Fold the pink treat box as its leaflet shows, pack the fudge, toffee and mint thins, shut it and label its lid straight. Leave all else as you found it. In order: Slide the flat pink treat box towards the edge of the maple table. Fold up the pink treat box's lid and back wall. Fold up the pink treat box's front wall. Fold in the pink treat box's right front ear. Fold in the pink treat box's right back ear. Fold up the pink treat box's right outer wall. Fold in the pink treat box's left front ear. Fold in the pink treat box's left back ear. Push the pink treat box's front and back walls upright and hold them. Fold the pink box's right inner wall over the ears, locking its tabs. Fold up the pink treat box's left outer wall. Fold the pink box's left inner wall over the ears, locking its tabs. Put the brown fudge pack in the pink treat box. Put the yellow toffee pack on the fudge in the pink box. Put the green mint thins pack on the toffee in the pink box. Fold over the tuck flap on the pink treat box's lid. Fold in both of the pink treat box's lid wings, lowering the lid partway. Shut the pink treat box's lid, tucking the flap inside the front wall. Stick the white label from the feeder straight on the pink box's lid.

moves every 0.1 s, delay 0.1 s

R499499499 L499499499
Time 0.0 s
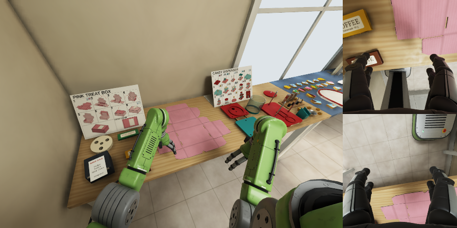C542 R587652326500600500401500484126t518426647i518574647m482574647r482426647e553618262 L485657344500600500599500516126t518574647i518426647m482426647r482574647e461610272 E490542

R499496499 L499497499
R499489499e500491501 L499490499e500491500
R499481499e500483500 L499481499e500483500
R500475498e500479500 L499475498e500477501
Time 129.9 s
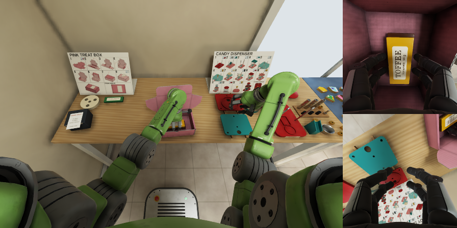C555 R586636352487593534411475537030t519477647i518523646m482523647r482477647e561610268 L506681354500600500510500401059t519537646i518462647m482462647r482537647e471611285 E500555

hold
hold
R504497514500499499500 L499486499e500489501
R507493527 L499473499e500486500
R501483521e507492518 L500467500e500485500
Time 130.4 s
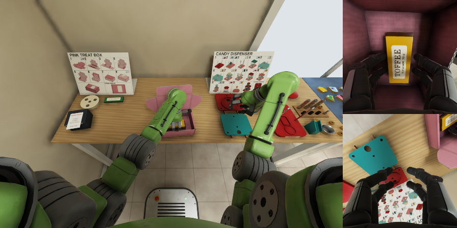C555 R586637354488593534410475536030t519477647i518523646m482523647r482477647e562610270 L505680354500600500510500401059t519537646i518462647m482462647r482537647e471610285 E500555

R493478506500501500500e501490509 L496470498t500503500i500497500m500497500r500503500e500494501
R493481499 L482470490500502496500t500506500i500494500m500494500r500506500
R495491497 L466475481500505493500
L454484478500505493500
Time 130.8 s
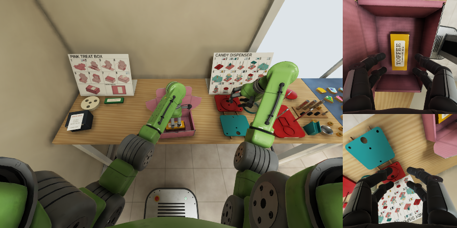C556 R586632359488593533410475537030t519477647i518523646m482523647r482477647e563607275 L503669352502600501509500400064t519540646i518460647m482460647r482540647e468609281 E500555

R498498498501500500500 L450492481500504494500e474511476
L449500486500503496500
L449504491499503497500
L448506497
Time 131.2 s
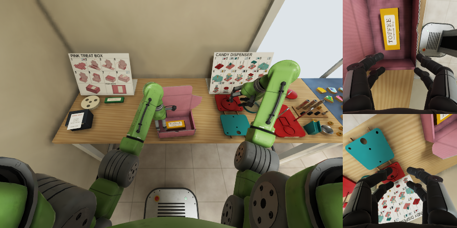C555 R586630360488593534410475537030t519477647i518523646m482523647r482477647e564606276 L484663346511599501503501400071t519543646i518457647m482457647r482543647e457612271 E500555

L448508501
L449508506500500501500
L450507511500500502500
L452506517500500503500
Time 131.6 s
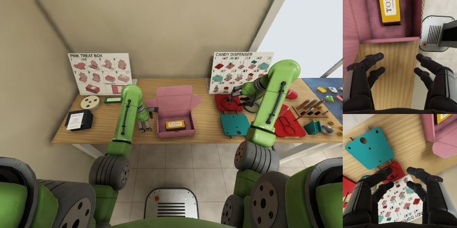C555 R586630359488593534410475537030t519477647i518523646m482523647r482477647e564606276 L462666346513599500501500400071t519543646i518457647m482457647r482543647e450613269 E500555

L456504524500500504500
L460502531501499504500
L464499536501498504500
L469496539501498505500
